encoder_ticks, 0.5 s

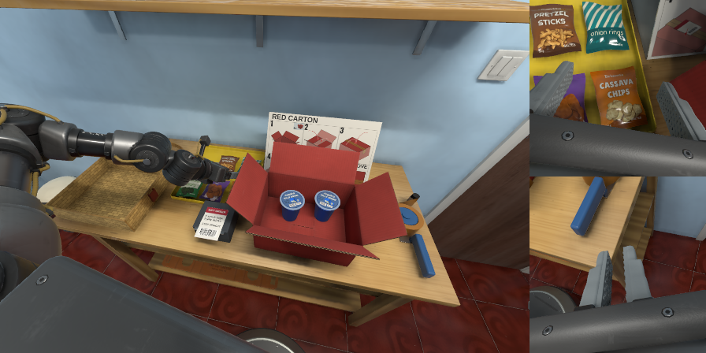R joints 39 100 -78 112 -4 16 -111, 422 -507 143, 63 46 -62, 59 -81 0, 14. L joints 92 63 -116 124 -25 -42 -65, 564 328 156, 74 -14 -66, -19 -98 0, 89. Torso joints 756. Base. Head 20 46. Camera 126 27 653, 66 23 -72, 34 -94 0
2490,3182,1165,3317,2004,2227,786,14,3098,2769,729,3453,1762,1568,1311,89,756,0,0,2048,2271,2570

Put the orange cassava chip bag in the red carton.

2490,3182,1163,3317,2006,2227,786,14,2965,2719,707,3390,1962,1529,1170,89,756,0,0,2048,2270,2569
